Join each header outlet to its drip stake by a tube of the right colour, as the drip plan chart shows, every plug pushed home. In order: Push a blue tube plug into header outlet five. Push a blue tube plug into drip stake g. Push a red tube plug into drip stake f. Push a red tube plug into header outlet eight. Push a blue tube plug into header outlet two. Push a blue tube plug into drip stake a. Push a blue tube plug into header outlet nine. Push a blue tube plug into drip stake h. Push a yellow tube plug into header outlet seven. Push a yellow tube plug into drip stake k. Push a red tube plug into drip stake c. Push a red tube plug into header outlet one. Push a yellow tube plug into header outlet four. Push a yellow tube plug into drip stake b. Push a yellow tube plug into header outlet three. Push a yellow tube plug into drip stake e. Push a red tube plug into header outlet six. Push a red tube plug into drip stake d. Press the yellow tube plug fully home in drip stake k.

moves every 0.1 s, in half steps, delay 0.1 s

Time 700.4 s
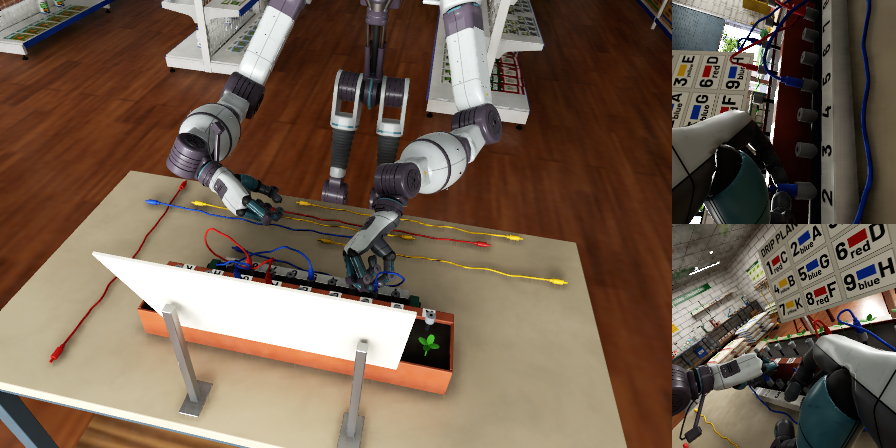C542 R475677466588546514516499401012t524535633i526581635m508554593e433672596 L527696422527572436585514551001t523461633i529435635m508444579e608670555

R469506495486486526500t500504499i500496499m500500498 L499498504t501504501i497484500
R469508495487484529500t500498501i500502501m500500501 L496494507t500505501i497485501m500499510
R467508494488484530500t500500499i500499500 L495490511i498494500m500499507
R467508494488486530500t500499501i500502501 L493482516t500501500i499499500m500499505
R470508494485486530500 L491468524m500500501
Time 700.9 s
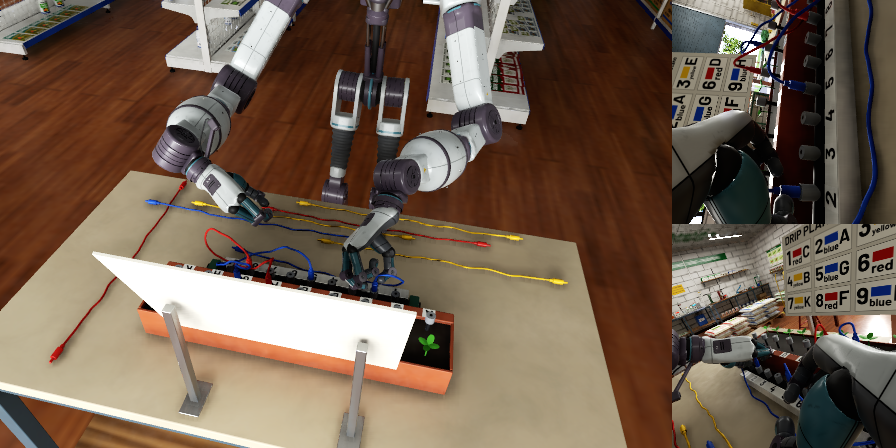C542 R466680465572567518530493405008t524537633i526578635m508554592e428665590 L527694423527572436585514551013t524465634i526417635m509445594e608671556

R469506495485484530500 L491452530i500501500m500500498
R470506496487484531500 L498434537501504499500
R470506496488484530500 L509426539503510497500m500500498
R470508496487484529500 L529424542504514496500
R469508495485486530500 L546432544506518497500
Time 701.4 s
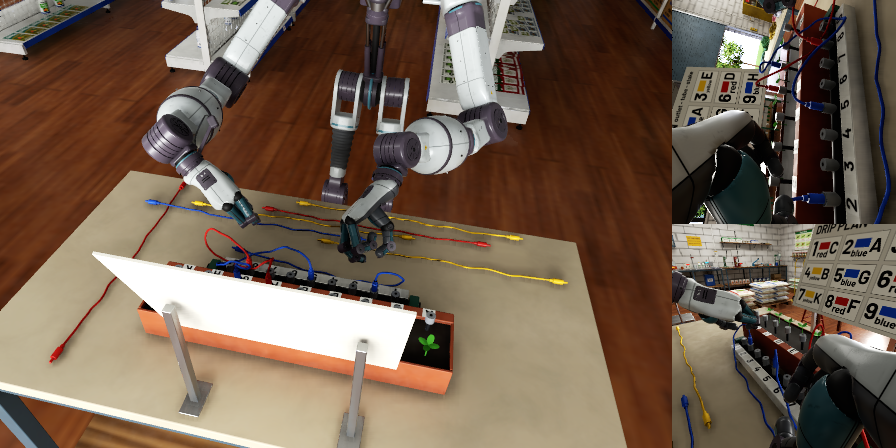C542 R457683464549586517545492411009t524537633i526579635m508554593e422658587 L526679431525572435587513548013t524465634i526418635m509445594e613669556

R472510495485486530500 L563442547506520497500
R473508496485484530500 L573454548507520496500
R472508498487484531500 L582464547507520496500
R470508496488486530500 L586468549507520496500
R472516498488486527500 L588470550506520497500
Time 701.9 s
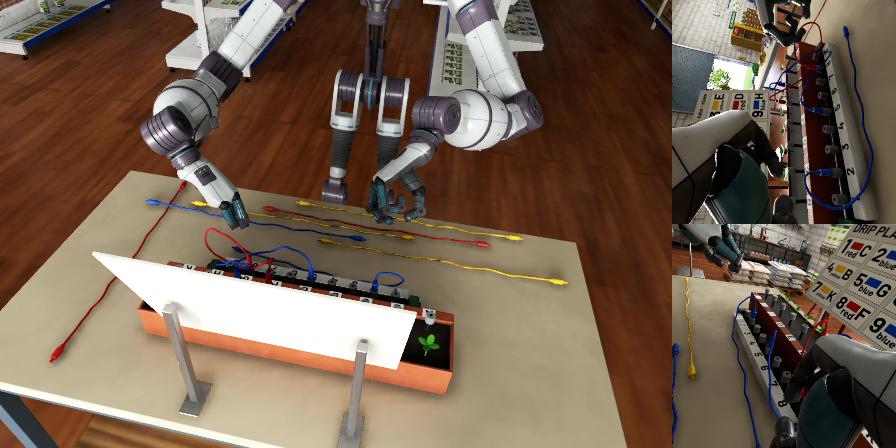C542 R448685462521597509559495420009t524537633i526579635m508554593e418653586 L542665444517573434594508532013t524465634i526418635m509445593e638660558

R474524498488486524500 L588470550506520497500
R482538499491490519500 L588470550507520496500
R487550499493494513500 L587468547507518496500
R494550500 L582472545507518496500
R497538500 L575474541506516497500
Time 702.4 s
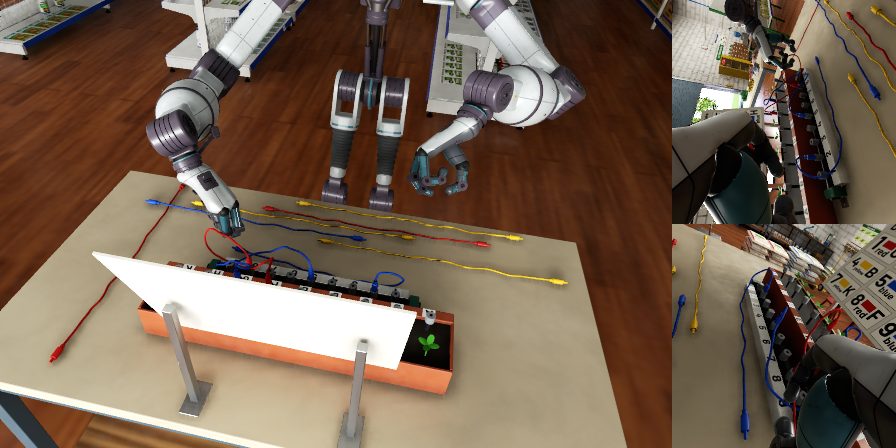C542 R441694461501600501568500427009t524537633i526579635m508554593e416653588 L564656458508575434599503515013t524465634i526418635m509445593e665646568

R499518499499500501500 L556480531504512498500
L539488520503508497500
R500502500 L520496508
L507500501503502500500
hold
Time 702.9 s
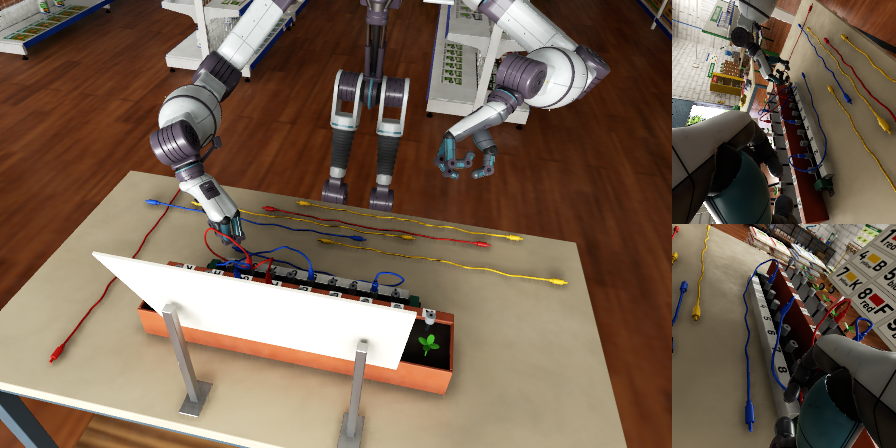C542 R441698461500600500568500427009t524537633i526579635m508554593e417655589 L577651466504576435600500506013t524465634i526419635m509445593e678635576

hold
hold
hold
hold
L500498500
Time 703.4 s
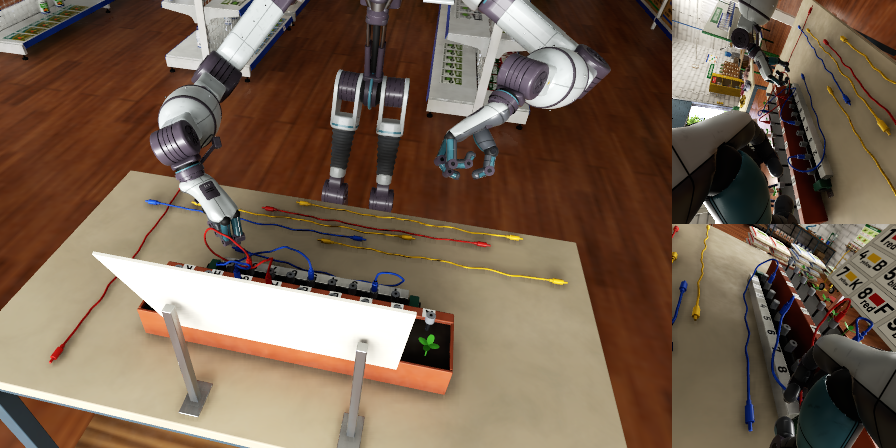C542 R441699461500600500568500427009t524537633i526579635m508554593e417655589 L577652465503577436600500505013t524465634i526419635m509445593e678635576

hold
hold
hold
R500510503500492500500
R500522506500484500500
R500536508500474500500 L500502500
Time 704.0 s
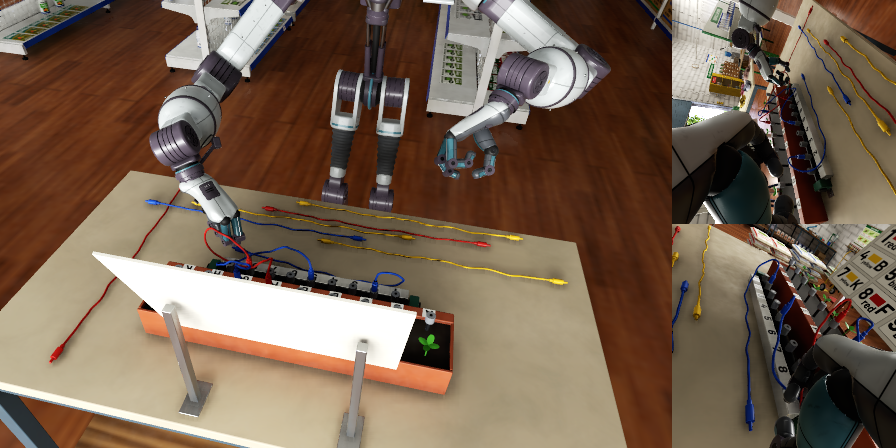C542 R441699462500600500570500428009t524537633i526579635m508554593e417655588 L577651466503577436600500505013t524465634i526419635m509445593e678635576

R500542508500468500500
R500542508500472500500
R500538506500480500500
R499532504
R500526503
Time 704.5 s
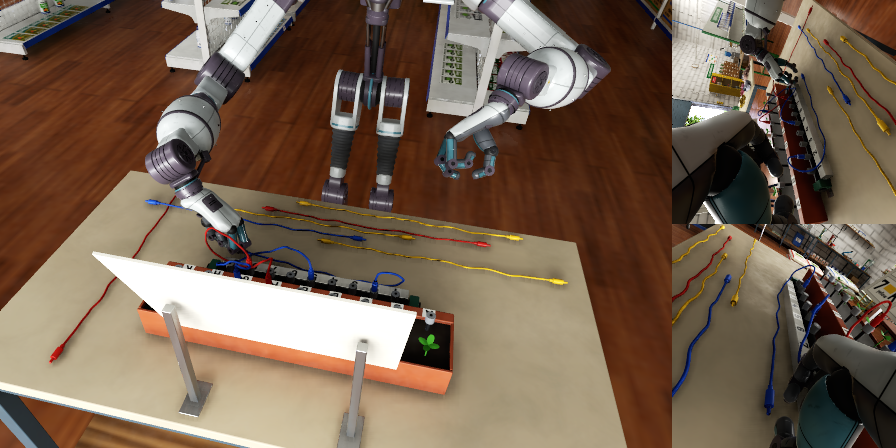C542 R441710464500600500585500447009t524537633i526579635m508554593e420654585 L577652465503577436600500505013t524465634i526419635m509445593e678635576

R501522501501500501500
R500516500
hold
Rm500501501
R500506497
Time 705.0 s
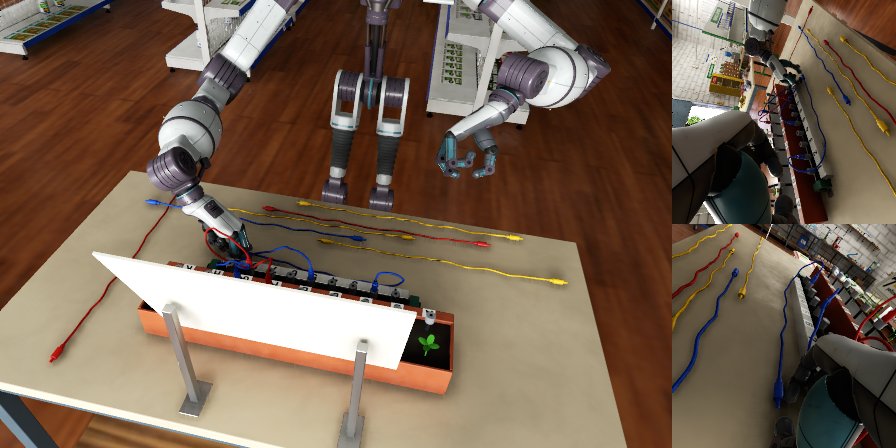C542 R441714464500600500585500448009t524537633i526579635m508554592e422655585 L577652466503577436600500505013t524465634i526419635m509445593e678635576

L499500499
hold
R500502497503504500500
R500498500503508500500
R503496506503516500500
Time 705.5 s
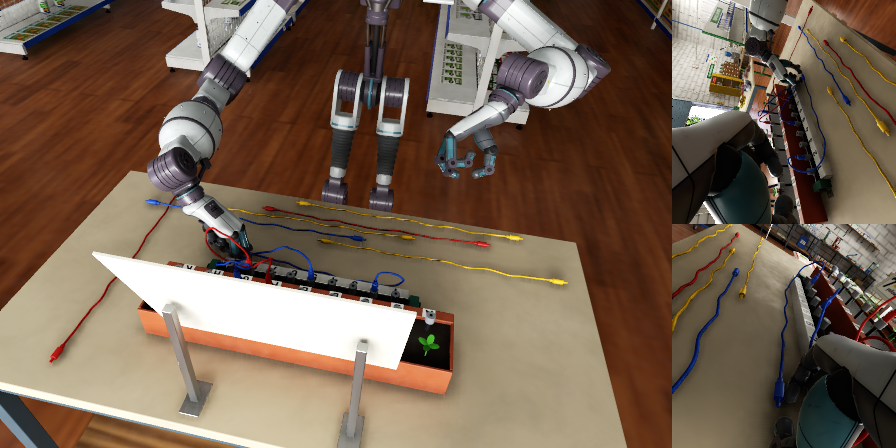C542 R441714465500600500585500447009t524537633i526579635m508554593e422656585 L577652466503577436600500505013t524465634i526419635m509445593e678635576

R506496511501524501500
R506498514500528500500
R506500517500532500500e481520543
R509500514501534499500
R507500510500536500500
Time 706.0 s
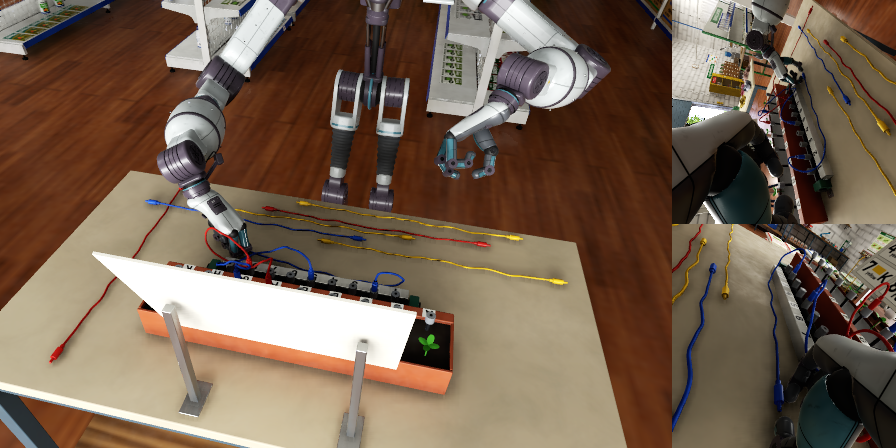C542 R442714467500600501572501430009t524537633i526579635m508555593e418660594 L577652466503577436600500505013t524465634i526419635m509445593e678635576

R507502510499536499500
R507502510500536500500
R506500508500536500500
R506500508500536500500
R507502510500536500500
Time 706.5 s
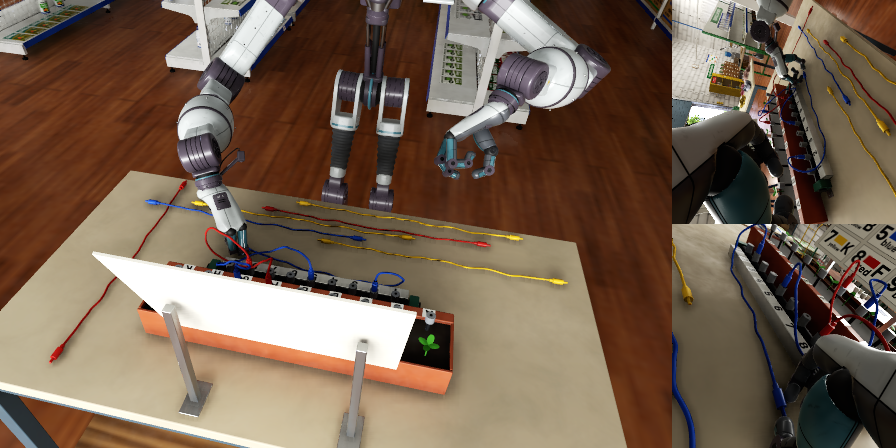C542 R444713470501600501544501410009t524537633i526579635m508555593e417666603 L577652466503577436600500505013t524465634i526419635m509445593e678635576

R509500508499536501500
R507500507499538501500
R507502504500538500500
R507502501500536500500
R506500500500536503500
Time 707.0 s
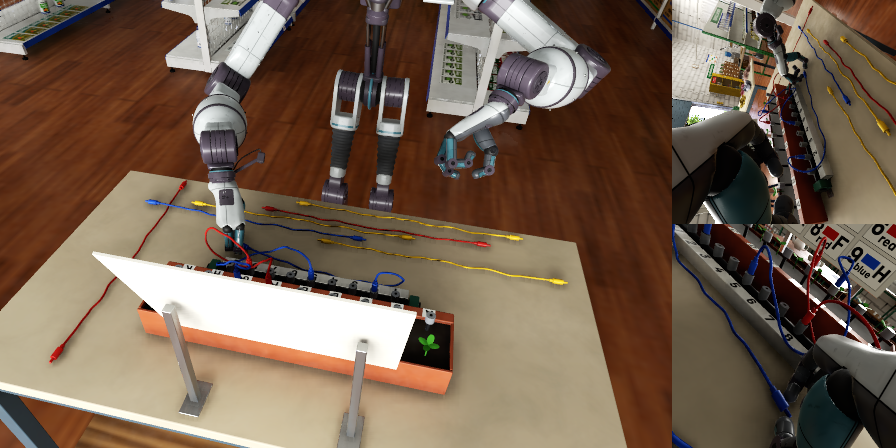C542 R445714472501600500511500401009t524537633i526579635m508555593e421672609 L577652466503577436600500505013t524465634i526419635m509445593e678635576

R507502501500536503500
R509502503501536501500
R507500501501536501500
R506500500501536501500
R504504498501534501500
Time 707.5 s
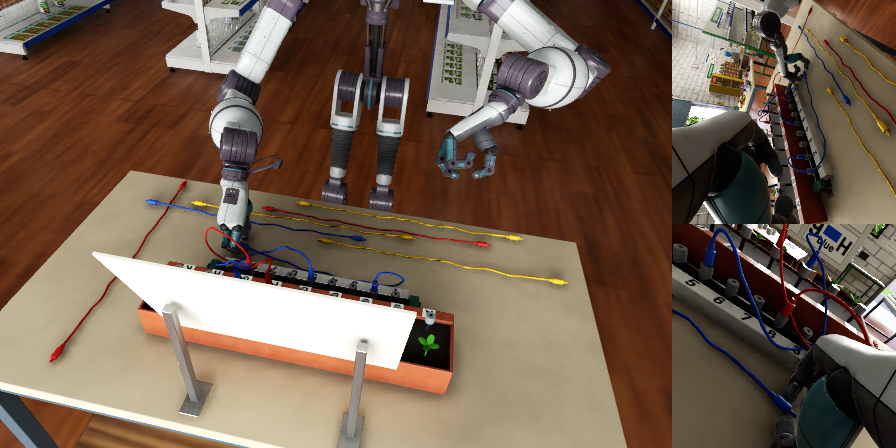C542 R447713472502600500477500403009t524537633i526579635m508555593e429678609 L577652466503577436600500505013t524465634i526419635m509445593e678635576

R501506499500530503500
R498506496500520503500
R496506496501510501500
hold
R499502499
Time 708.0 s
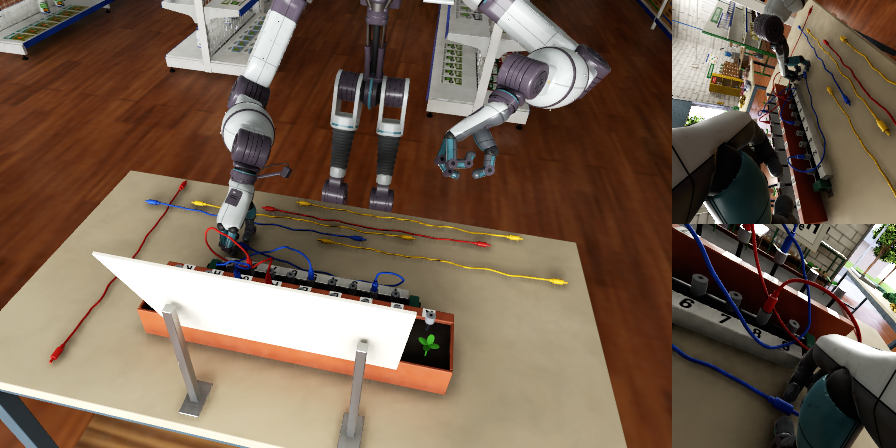C542 R447714471501600500455500410009t524537633i526579635m508555593e436680607 L577652466503577436600500505013t524465634i526419635m509445593e678635576

hold
hold
R500502500
R500506500i499501501
R500510500
R500512500i499501501
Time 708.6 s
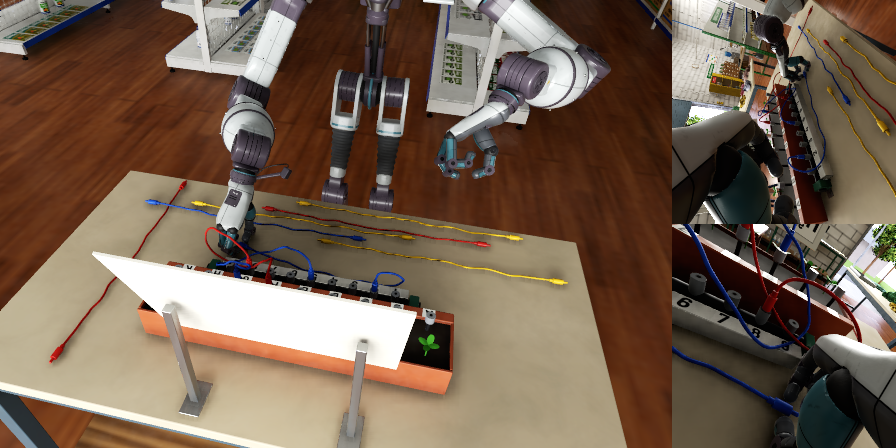C542 R446714471501600500456500410009t524537633i526578635m508555593e436680607 L577652466503577436600500505013t524465634i526419635m509445593e678635576

R500500500
Ri499502501
hold
hold
Ri499502501
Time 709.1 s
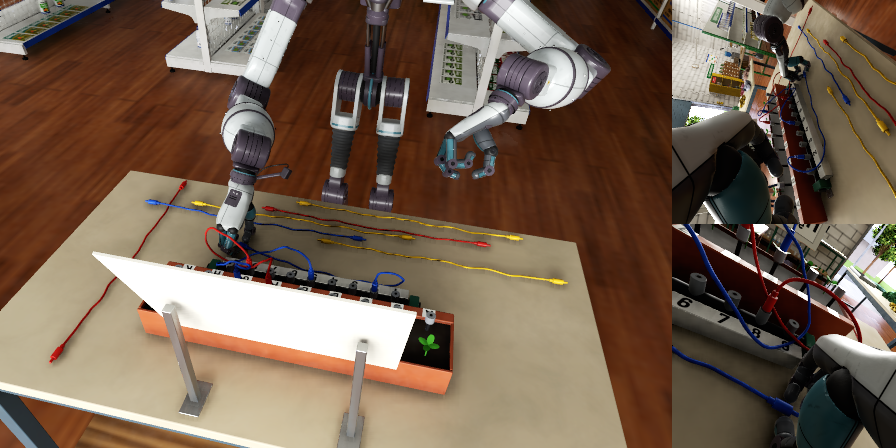C542 R447714471501600500456500410009t524537633i526579635m508555593e436680607 L577652466503577436600500505013t524465634i526419635m509445593e678635576

hold
R500502500t500502500i500499501
R499504501t500505500i501496501
R497506500500502503500i501495500
R499506501i501495500
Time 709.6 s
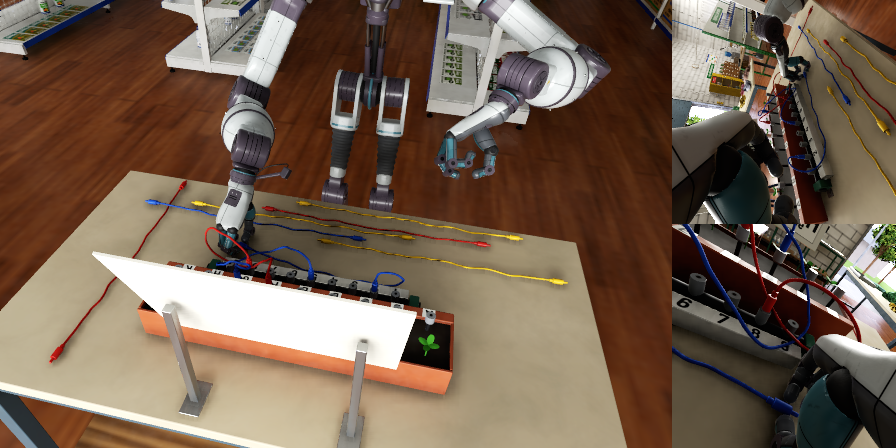C542 R446714471501600500455500411005t524540633i527577635m508555593e436680607 L577652466503577436600500505013t524465634i526419635m509445593e678635576

Rt500502500i500495500
Rt500502500i500496501
Rt500498499i499500500m500500499
Rt501504497i501496498m500500497
Rt501509494i502492495m500499496
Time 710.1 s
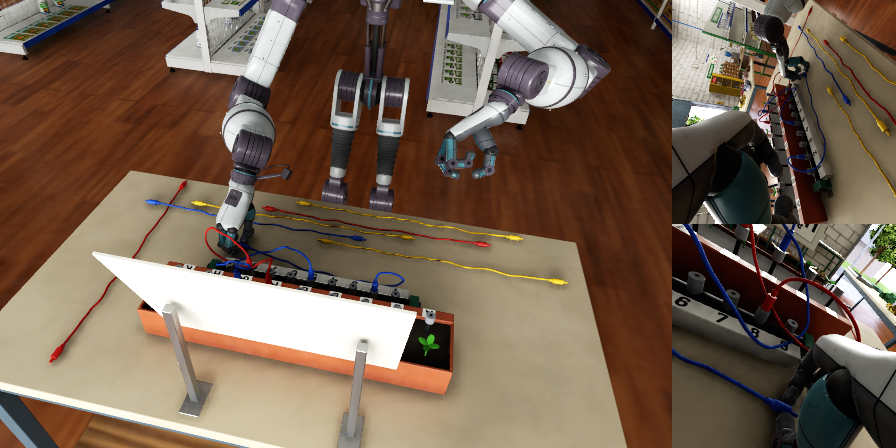C542 R446715471500600500455500411002t524542633i527573635m508555593e437680607 L577652466503577436600500505013t524465634i526419635m509445593e678635576

Rt501512494i502490495m500499496
Rm500500496
Rt501511496i501489496m500500496
R500500500t502511496m500500496 L499500501
R500494500m500500496 L492496503
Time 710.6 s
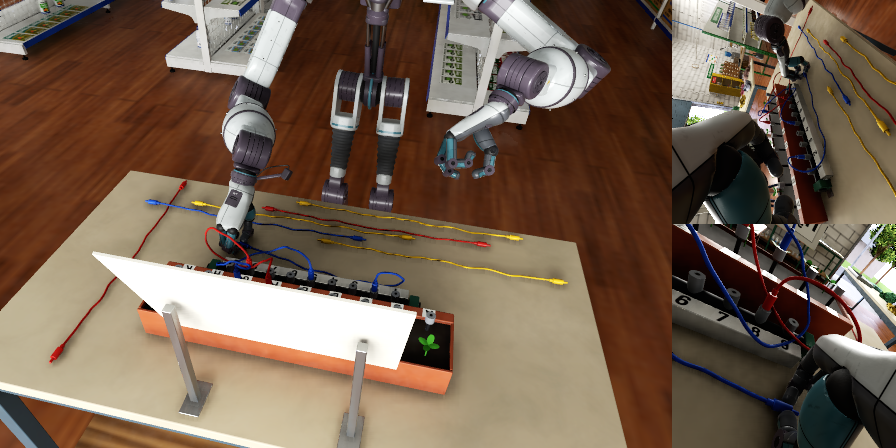C542 R446715471500600500455500411000t524544631i527571634m509554586e437680607 L577652466503577436600500505013t524465634i526419635m509445593e678635576

R504484501500498497500t502512495i502489494m500500496 L483494506
R514464500500498494500 L473488511
R523450499498498490500m500500496 L465484516
R535442501497494480500 L458480518
R541444503494492472500 L455482521
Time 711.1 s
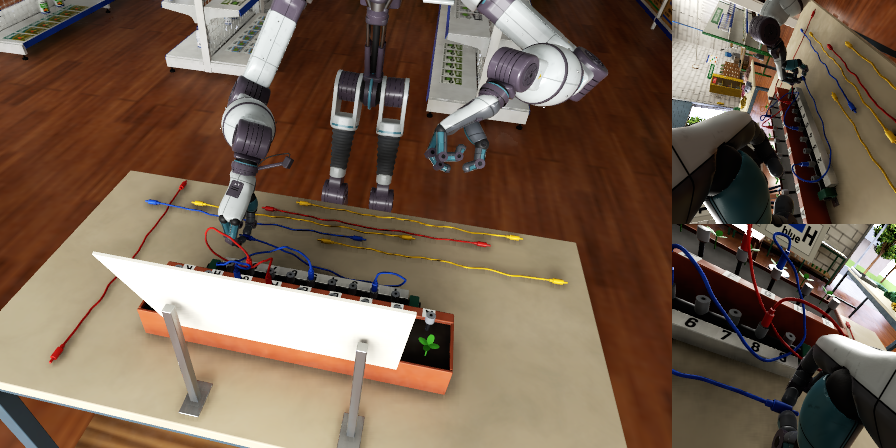C542 R450706471505600499456501410000t524544632i527571634m509554581e437680606 L571649468503577436600500505013t524465634i526419635m509445593e676636574

R544446503494492466500m500502499 L454482520
R547450503493490463500 L454480520
R547450500492490462500 L454482520
R547452500492490462500 L457482519
R548452502492490462500 L457482519
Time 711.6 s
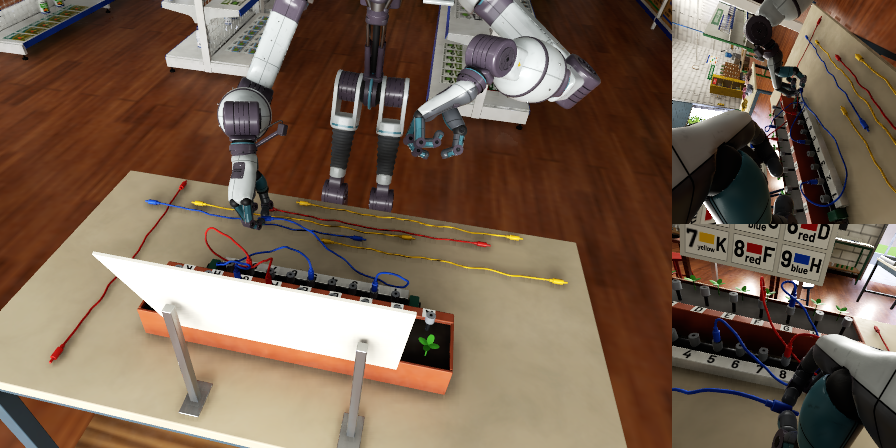C542 R464692472536593494466507406000t524544632i527571634m509556579e439681606 L558644474503577436600500505013t524465634i526419635m509445593e670639568

R551454502493490461500 L455480521
R554458502493490461500 L454480520
R559462501492490462500 L454482520
R562466501492492462500e533514503 L455480518
R568468501492492462500e513508507 L457482519
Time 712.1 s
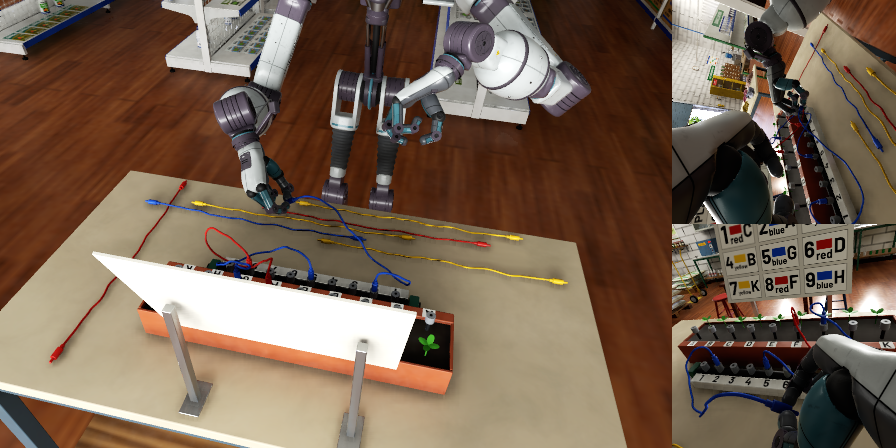C542 R480680472566575493478511403000t524544632i527571634m509556579e446684606 L546638479503577436600500505013t524465634i526419635m509445593e661642561

R567468503492490462500e506506508 L457482519
R567470503492490462500e516508507 L457484517
R568472501492490462500e510508507 L461490509
R571472501492490462500e510506507 L466500501
R569472503493490461500e504504507 L474512492
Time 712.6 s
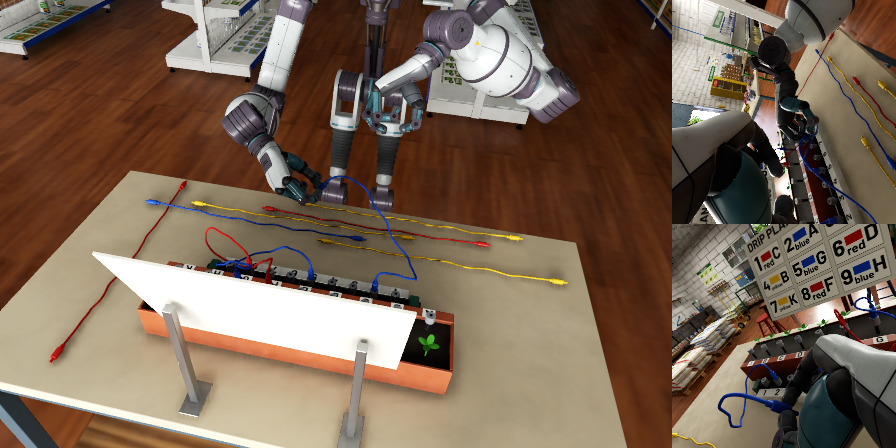C542 R499670473588548496490509401000t524545632i527571634m509556579e449686607 L535635483503577436600500505013t524465634i526419635m509445593e652644554

R571470501493490461500t503511496i502488494e497500506 L478516485
R571472501492492462500e509504503 L480522484
R569472503492492462500e517506500 L478522482
R568474501493492463500e514504497 L478520482
R558478500492492468500e508500494 L480520481
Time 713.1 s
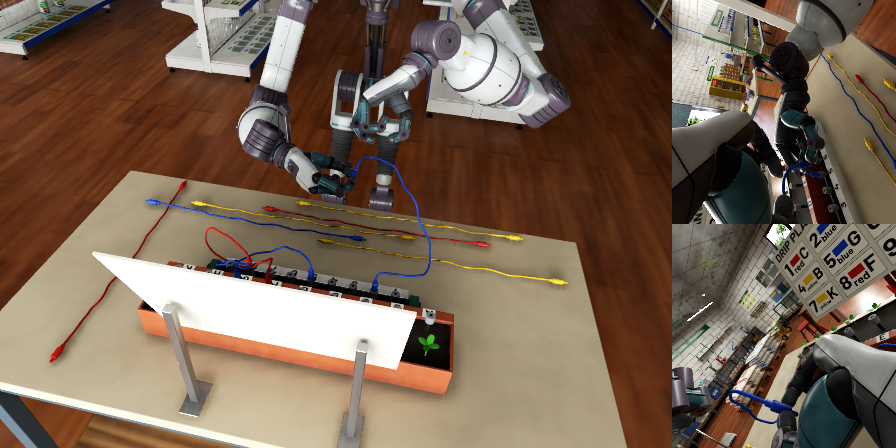C542 R519660474599516502501504400000t524544632i527570635m509556579e451687607 L529639479503577436600500505013t524465634i526419635m509445593e646646552

R544484500495494476500e508500494 L480520484
R527492501498498484500e508502497 L481516485
R511496500e506502500 L488512489
R503500500500500497500e503500500 L493506493
L496504499
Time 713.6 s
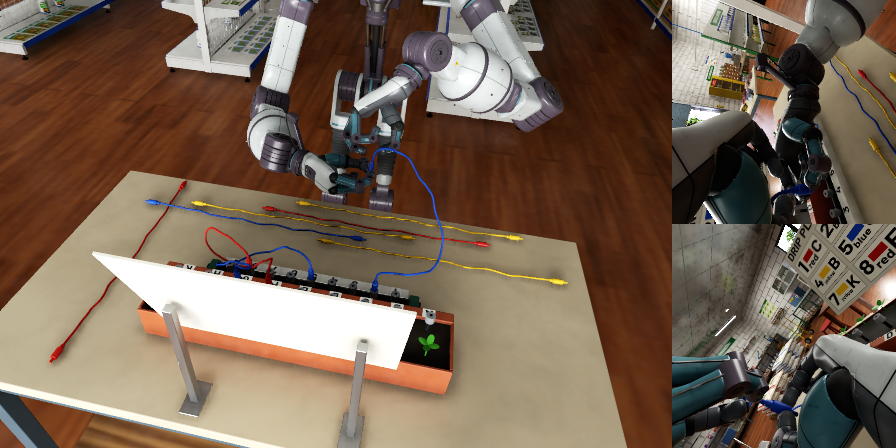C542 R527656474600500505505501400000t524544632i527570635m509556579e453687606 L525644475503577436600500505013t524465634i526419635m509445593e641649550

hold
hold
hold
hold
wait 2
L500508497496500504500
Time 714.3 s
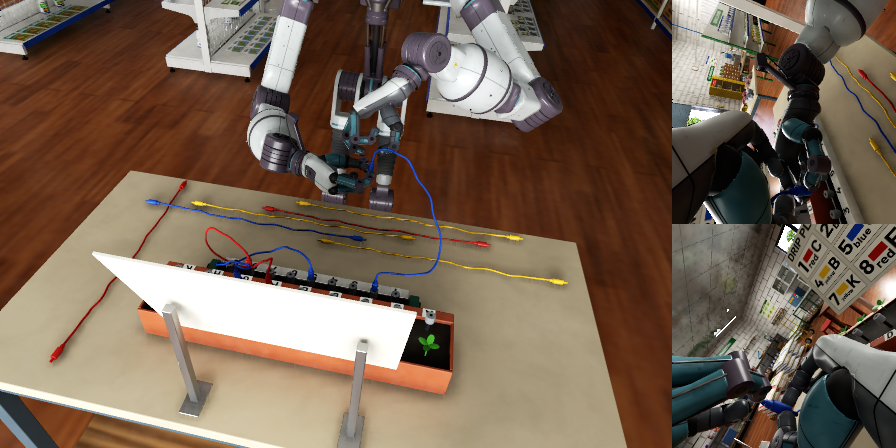C542 R527656474600500505505501400000t524544632i527570635m509556579e453687606 L524644475503577436600500505013t524465634i526419635m509445593e641649550

L501518493492500512500
L501530490486502520500
L500534489482502524500
L501532490484502520500
L500522492488502516500
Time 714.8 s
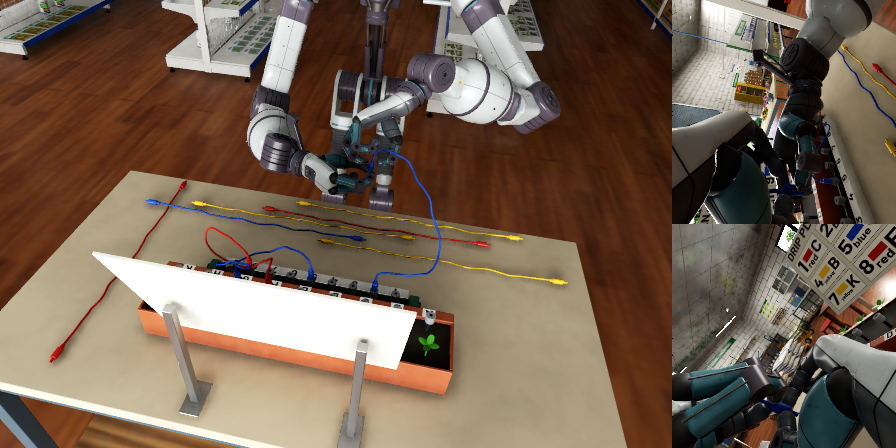C542 R527656474600500505505501400000t524544632i527570635m509556579e453687606 L524650472492570429599515504013t524465634i526419635m509445593e645656558

L500512494492502509500
Lm500501500
hold
hold
hold
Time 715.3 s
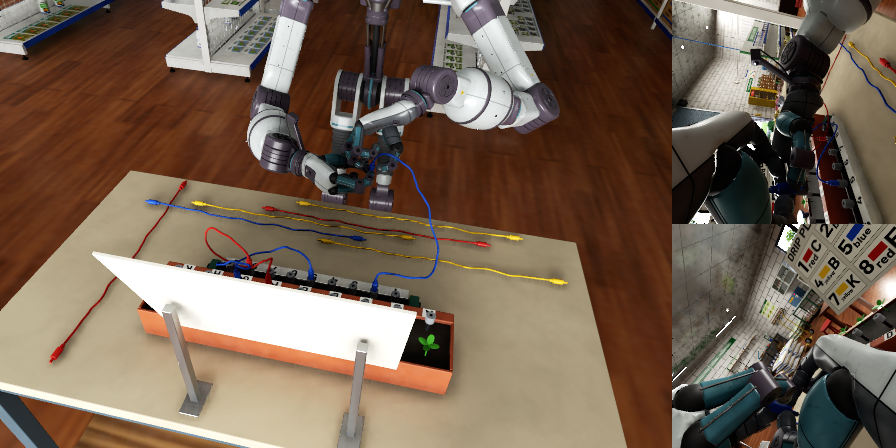C542 R527656474600500505505501400000t524544633i527570635m509556579e453687606 L524651471488566426598520502012t524465634i526419635m509446592e647659564

hold
hold
Lt500499500i500502500
Lt500496500i500505500m500500501
hold
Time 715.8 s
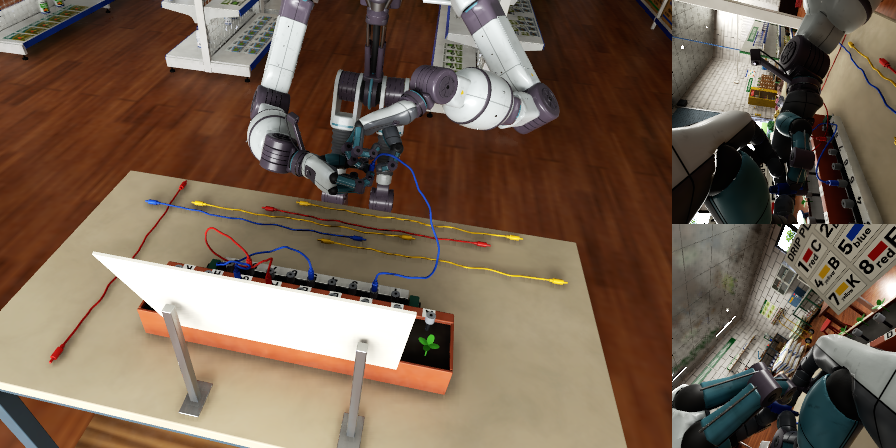C542 R527656474600500505505501400000t524544633i527570635m509556579e453687606 L524652471488566426598520502011t524465634i526419635m509446592e647659564

Lt500496500i501505500
Lt500502500i501505500
Li500505500
Li500505500
Li500505500
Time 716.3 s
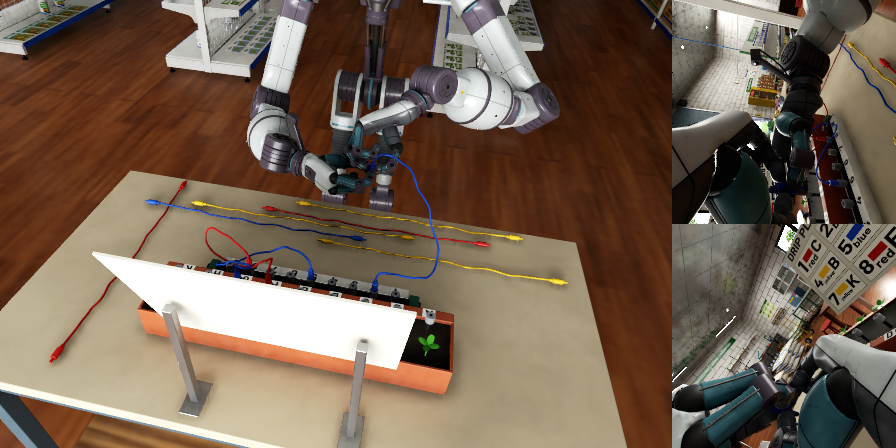C542 R527656474600500505505501400000t524544633i527570635m509556579e453687606 L524652471488566426598520502007t524464634i527427635m509446593e647659564

Li500505500
Li501505500
Li500502500
Lt501494498i501503498m500500499
Lt501488496i502508495m500500497
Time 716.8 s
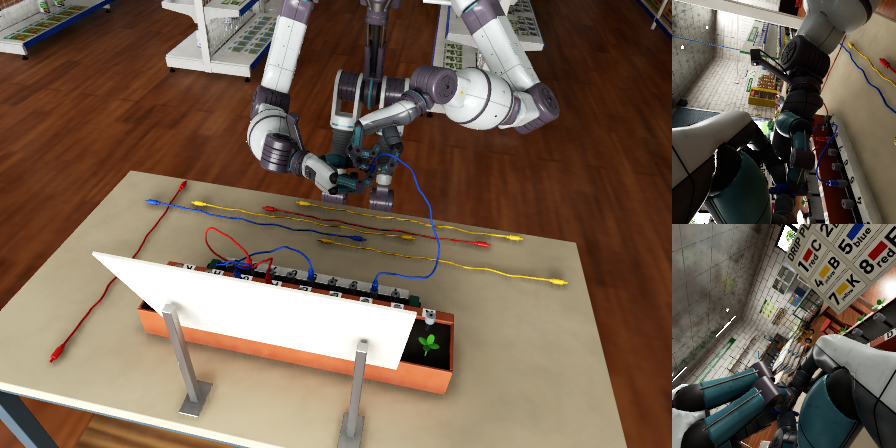C542 R528656474600500505505501400000t524544633i527570635m509556579e453687606 L524652471488566426598520502005t524464634i527433636m509446593e647659564

Lt502483493i503513492m500500496
Lt502484493i503514492m500500496
Lt502484493m500500496
Li503514492m500500496
Lm500500496
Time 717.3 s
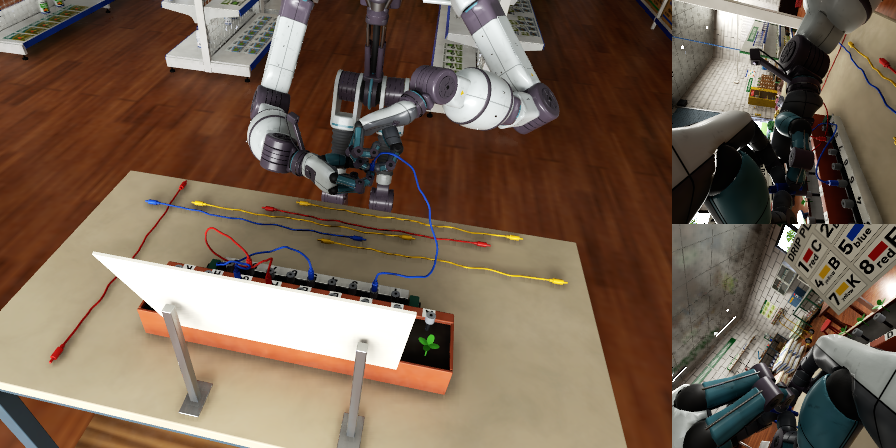C542 R528656474600500505505501400000t524544633i527570635m509556579e453687606 L524652471488566426598520502001t524460633i528434635m509445589e647659564

Lm500500496
hold
Rt503511495i502488492 Lm500500496
hold
hold
Lm500500496
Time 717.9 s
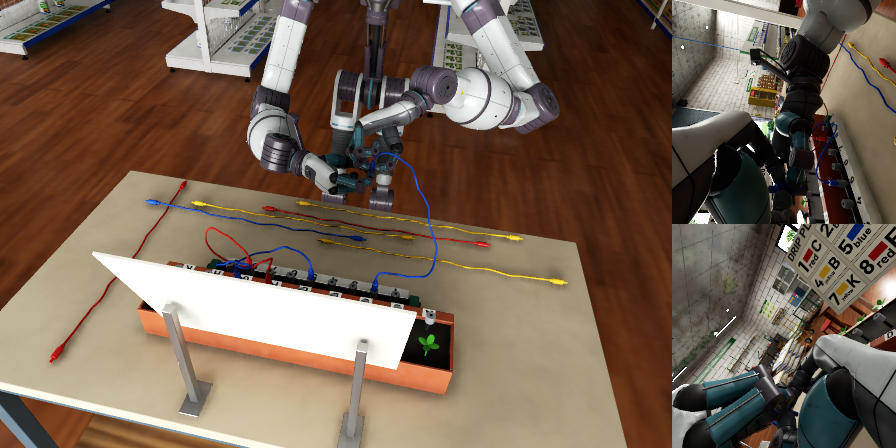C542 R528656474600500505505501400000t524544633i527570634m509556579e453687606 L524652471488566426598520502001t524460633i528434635m509444583e647659564

hold
hold
hold
hold
hold
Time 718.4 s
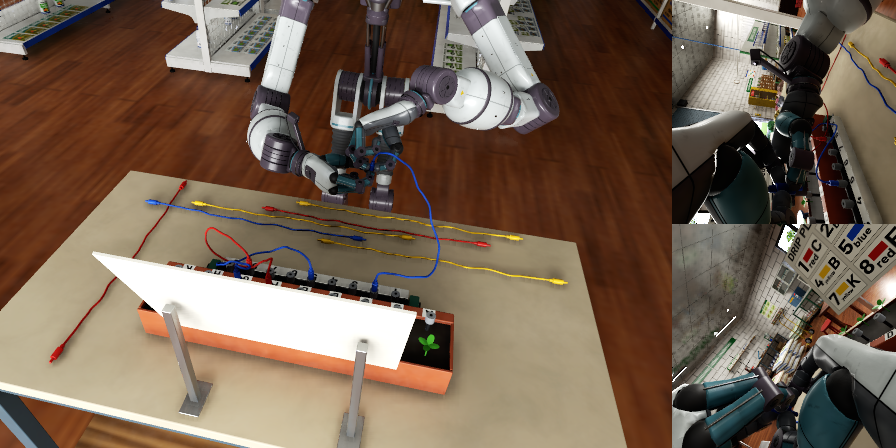C542 R528656474600500505505501400000t524544633i527570634m509556579e453687606 L524652471488566426598520502001t524460632i528434635m509444580e647659564

Rt502508497i502492495
Rt501502499i501497499
Rt500499500i500501500
hold
Rt500499500
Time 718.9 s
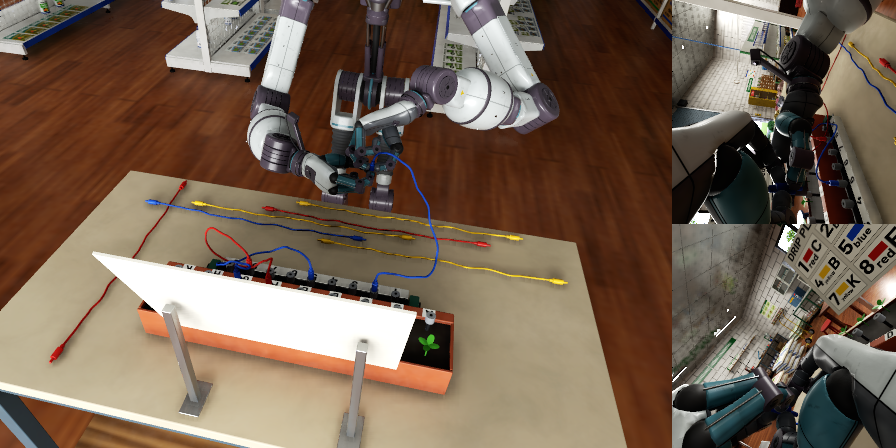C542 R527656474600500505505501400001t524543633i527571635m509556579e453687606 L524652471488566426598520502001t524460632i528434635m509444580e647659564

Ri500501499
Rt500497499i499503499
Rt501492500i499509500m500499505
Rt500492500m500500507
Rt500496501m500500507
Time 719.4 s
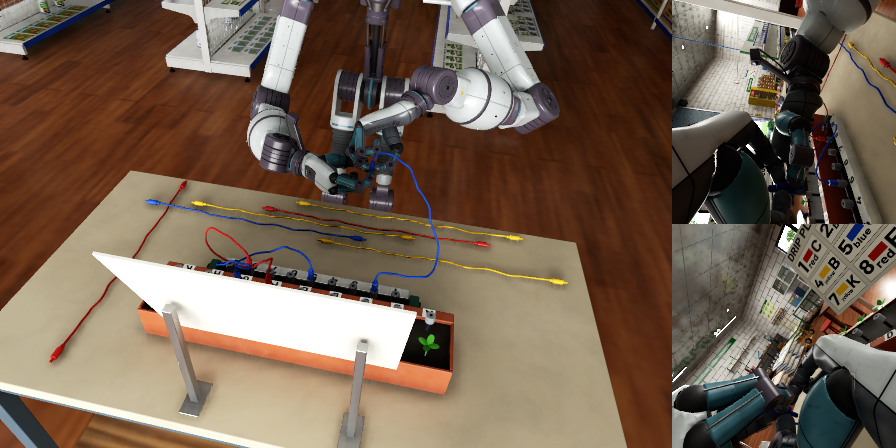C542 R527656474600500505505501400006t524539632i527576634m509556580e453687606 L524652471488566426598521502001t524460632i528434635m509444580e647659564

Rm500500507 L500498500
R497500500m500499506e487496499 L500494497
R492502500m500499505e479494499 L503488491500498500500
R483502500m500499503e480494500 L508488474503494500500
R479504499 L516492454503490500500
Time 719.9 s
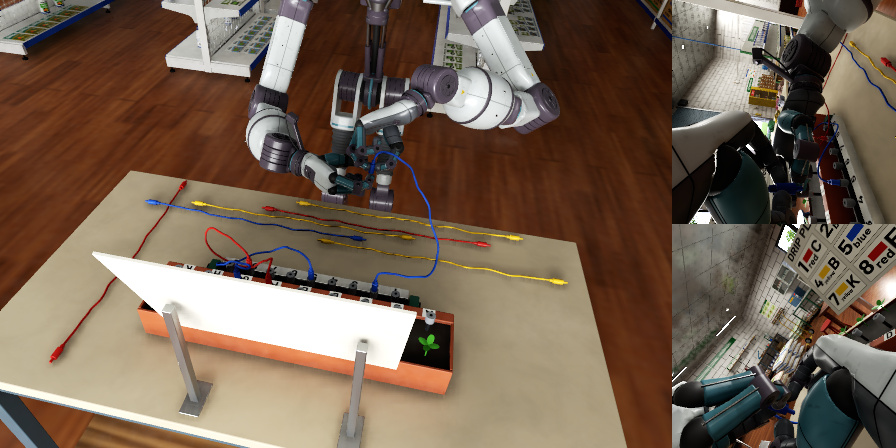C542 R527657474600500505505501400013t524535633i526581635m509555591e451686606 L524650470488566426598521502001t524460632i528434635m509444580e647658563

R474504498 L527500429504486498500
R474506498 L535510409506484497500
R476506494499500501500 L537514400504482498500
R477508489499500504500 L537514400504480498500
R480512481499500507500 L537516400506480497500
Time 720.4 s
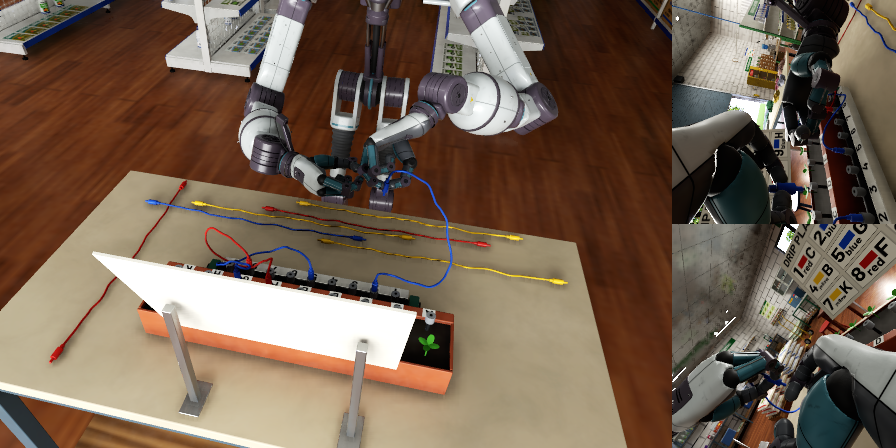C542 R520658473600500505505500400012t524535633i526581635m509554592e448685607 L532651451498569428597519515001t524460632i528434635m509444580e642656557

R482516472499500510500 L537514397506480497500
R486520468500502511500 L537516397504480498500
R486522465500502514500 L537518397504480498500
R488522464500502514500 L539516399504480498500
R488518464500502514500 L537514400503480497500
